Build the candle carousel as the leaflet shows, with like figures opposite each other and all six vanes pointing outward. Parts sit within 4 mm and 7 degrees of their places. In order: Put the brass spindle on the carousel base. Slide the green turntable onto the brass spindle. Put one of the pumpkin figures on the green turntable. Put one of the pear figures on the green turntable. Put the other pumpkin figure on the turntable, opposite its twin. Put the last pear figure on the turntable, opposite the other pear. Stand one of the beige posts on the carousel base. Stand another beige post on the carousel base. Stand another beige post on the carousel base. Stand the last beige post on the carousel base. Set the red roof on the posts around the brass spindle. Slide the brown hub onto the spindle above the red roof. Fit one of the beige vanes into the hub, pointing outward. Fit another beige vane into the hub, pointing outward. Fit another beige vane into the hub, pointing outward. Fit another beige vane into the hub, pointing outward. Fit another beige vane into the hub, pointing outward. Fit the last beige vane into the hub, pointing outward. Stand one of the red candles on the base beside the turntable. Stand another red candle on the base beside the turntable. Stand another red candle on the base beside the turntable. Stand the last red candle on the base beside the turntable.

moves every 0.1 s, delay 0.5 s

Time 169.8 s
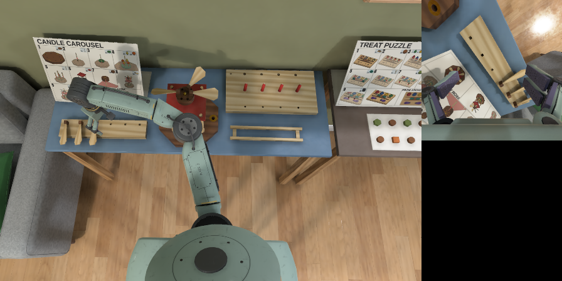C570 R390774367503600505459506409120e472730340

R492505499
hold
hold
hold
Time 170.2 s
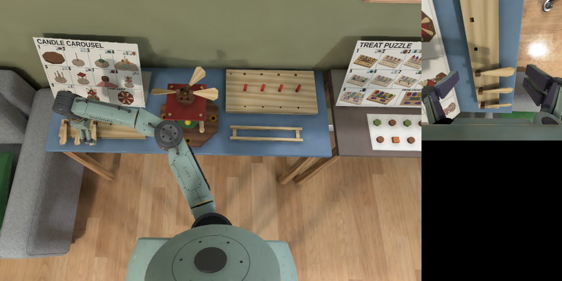C570 R373786364501600506497506400120e457738336

hold
R500506501
R500512501e502503501
R500518502e503504501
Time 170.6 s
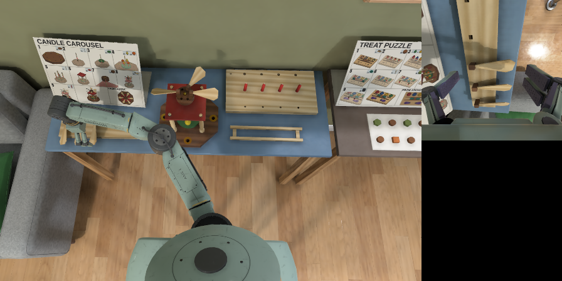C570 R369789363501600507499507400120e456738335

R500519502e502509502
R500518501e501511502
R500515500e502506501
R500510500e502503500
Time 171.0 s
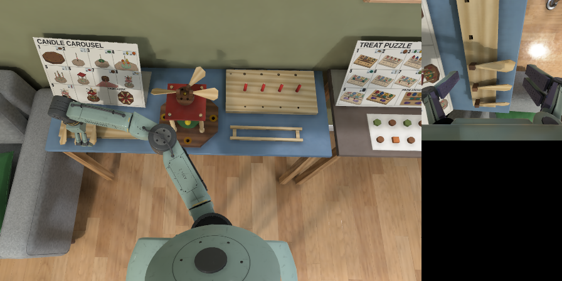C570 R370790363500600507498507400120e456739335

R500505500500499500477e502502500
Re501500500
R500500500
R500499500
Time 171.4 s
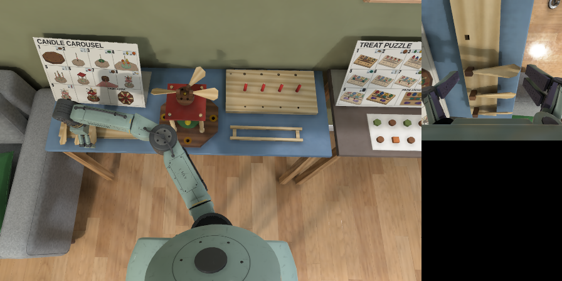C570 R370798364500600507498507400120e456742336

hold
hold
R500495500
R500490500
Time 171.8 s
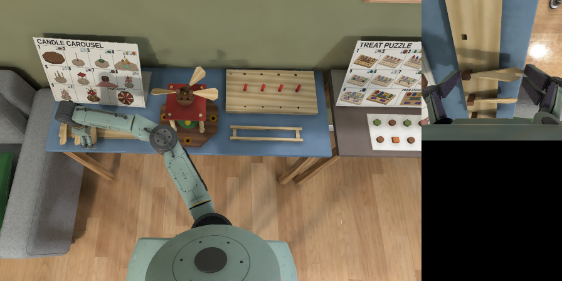C570 R370799364500600507499507400111e457743336

R501484500
R505480500500501500500
R516474498
R529469496499503500500
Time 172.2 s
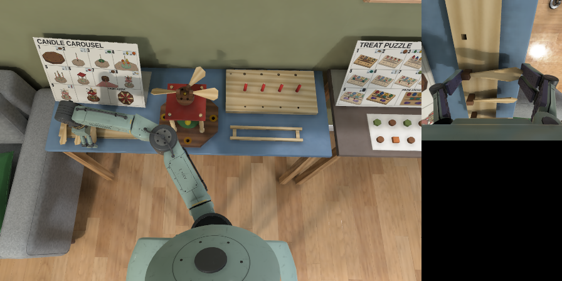C570 R370799364500600507499507400106e456743336

R543464494498507500500
R552461493498510500500e550480513
R558458493497513500500e556475509
R558458493496514500500
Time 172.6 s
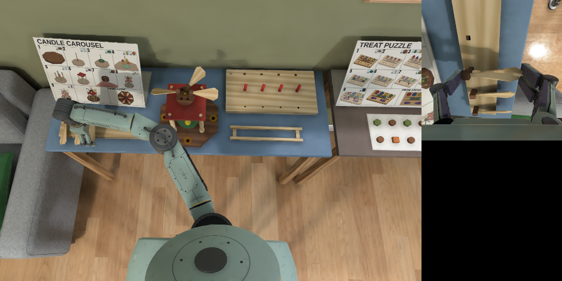C570 R371792364500600507498507400106e459739337

R559459493496515500500
R560459494496515500500e552481497
R560459495496515500500e550480493
R559459495497514500500e549481490
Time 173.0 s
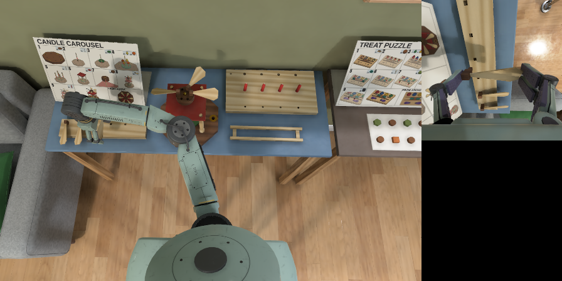C570 R389777361500600506488506401106e480730342

R559461497497513500500e547484488
R561462500497512500500e546485485
R563466506498509500500
R563470511498506499500e543486479
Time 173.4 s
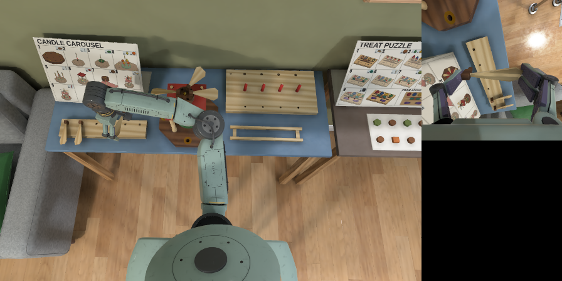C570 R414759359499600502467501406106e503722342

R555480517e535485479
R546488520e525490484
R531496518
R517499512
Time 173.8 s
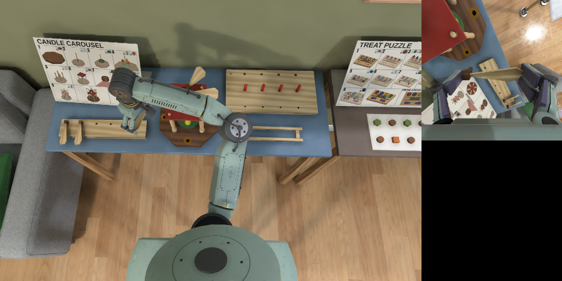C570 R439743359498600499450498413106e523717336

R508500507
hold
hold
R500500500
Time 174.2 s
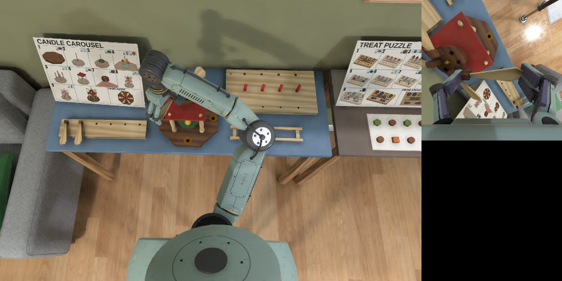C570 R460736366498600497448497415106e534713330

hold
hold
R500505500500500501500
R499509500
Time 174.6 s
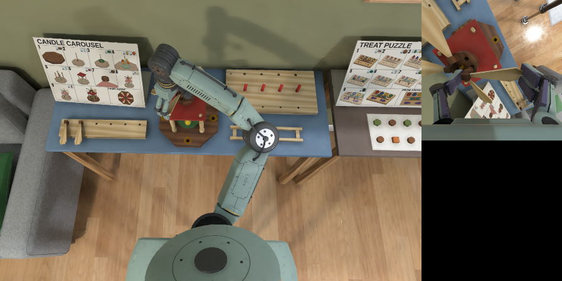C570 R463736369499600498448497415106e535714330

R499510500
R500507500
R501506500
R500506500
R500504500
hold
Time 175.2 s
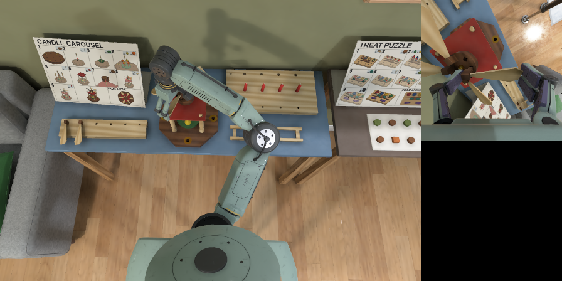C570 R463738369498600498448497415106e536715330

hold
hold
R500503500
R501505499500499500500
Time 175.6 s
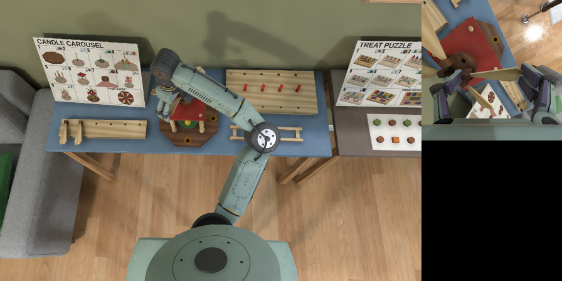C570 R463741369498600498448497415106e537717331

R501506499500498500500
R501504499500498500514
R501502500499498500508
hold
R500500500500500500500
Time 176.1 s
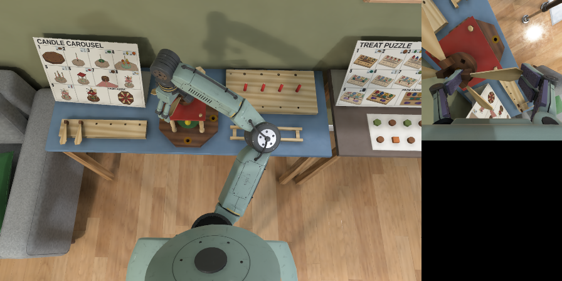C570 R463742368498600498448497415106e537717331

hold
hold
hold
hold
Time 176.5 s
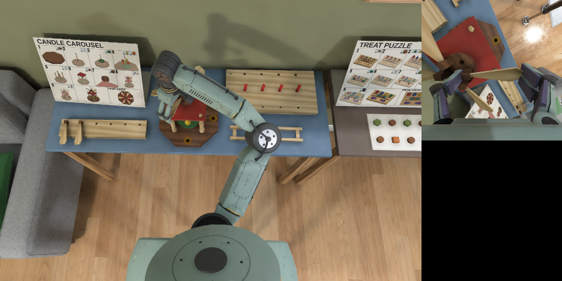C570 R464743368498600497450496413106e537718331

hold
hold
R500495500e499494498
R500489500
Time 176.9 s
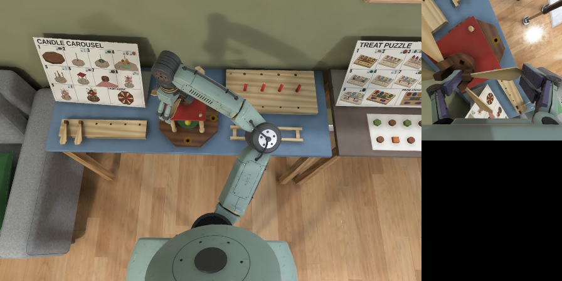C570 R464743368498600497450497413114e538718331

R499484500
R497483499
R490486493
R481491485
R467497476e484491503
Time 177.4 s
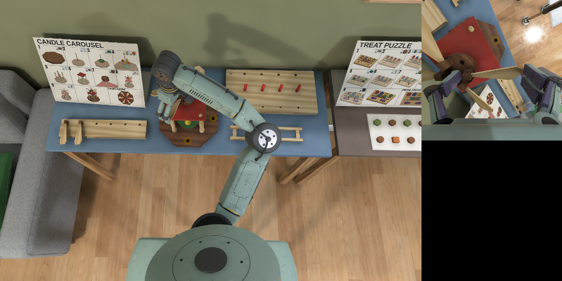C570 R464741368498600497450497414114e537716330

R458502470e480491504
R457505469e477493506
R463507475e479496506
R475506483e485497504
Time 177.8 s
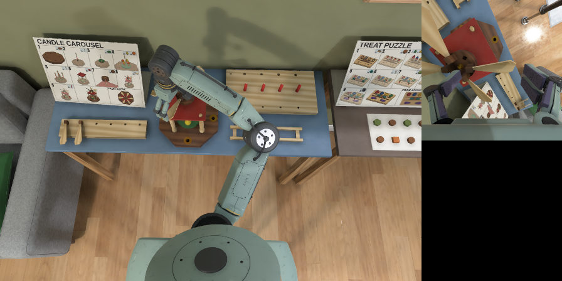C570 R461735366498600497450497414114e533713330

R485503490
R492501495
hold
hold
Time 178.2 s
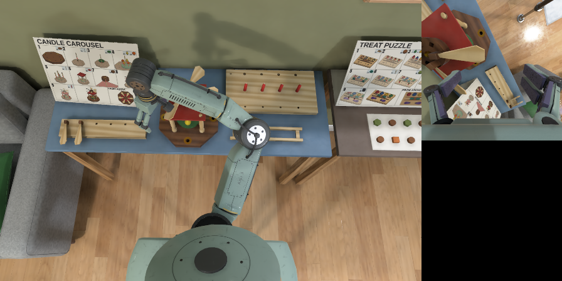C570 R444736354498600498450497413114e524710332

hold
B500501500
B499505500
B498513500
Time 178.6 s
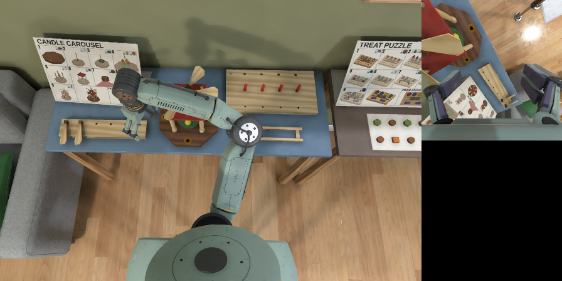C570 R439737350498600498450497414114e522709333

B497522500
B497530500
B496534500
B496537500
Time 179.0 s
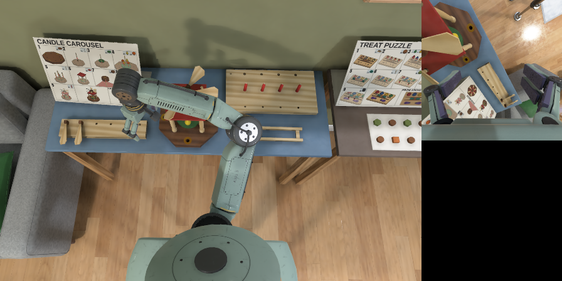C570 R438737350498600497450497414114e521710333

B496536500
B496532500
B496526500
B498518500
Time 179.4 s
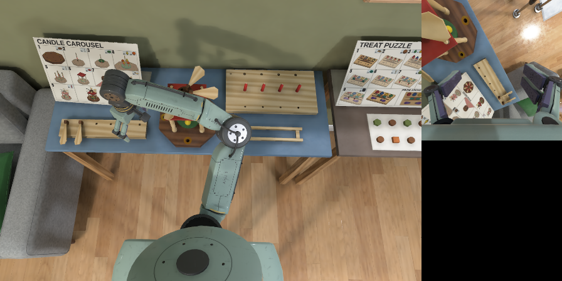C570 R427737349498600497450497414114e510710332

B499509500
hold
hold
hold
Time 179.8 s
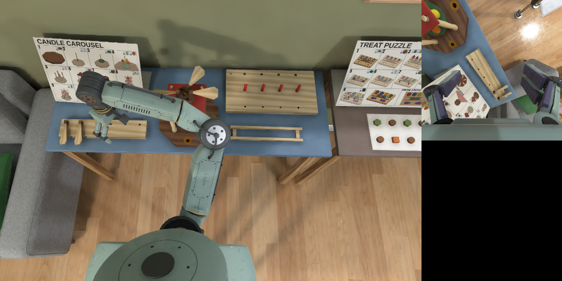C570 R413737347498600497450497413114e496710330

hold
hold
hold
R494503502
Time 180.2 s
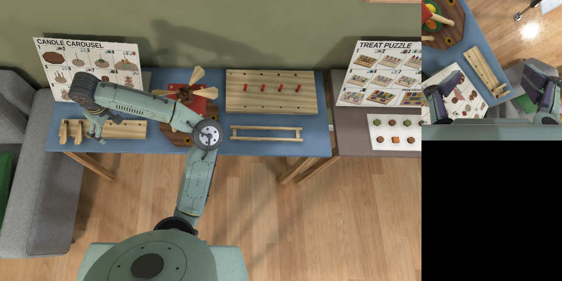C570 R411737347498600497450497414114e494710330

R486508504
R474515507500498500500
R463521510501495499506
R453527513502490499500e457509512
R448530515503487499500e452511511
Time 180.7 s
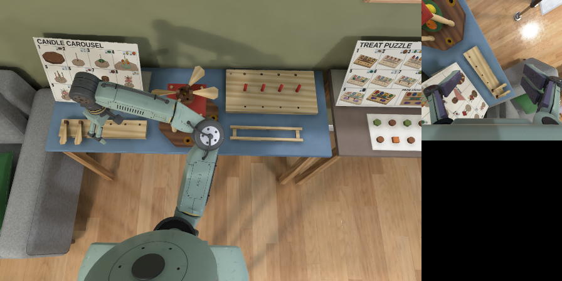C570 R411737347498600497450497414114e493710330

R445532516503485499500e449514509
R446533516503484500500e449516506
R448538515504484500500e453520504
R453543514504485500500e458522502
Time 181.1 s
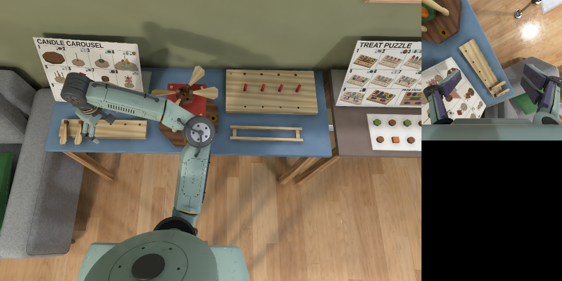C570 R398744350499600498454497411115e480713335

R458549513504485500500e463525502
R465550512504486500500e471526501
R472547510503489501500e477524501
R480538508502494501500e484519500
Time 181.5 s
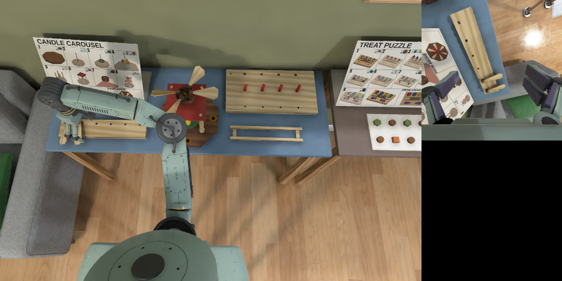C570 R375758357501600501475501403120e458720337

R487526505502497501500
R493515503
R497507501
R499503501
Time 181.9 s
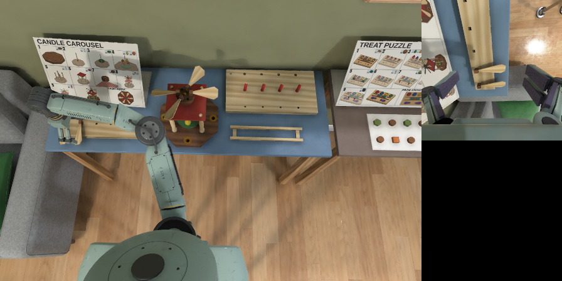C570 R359778361502600505495505400120e444730337

R499501501
hold
hold
hold
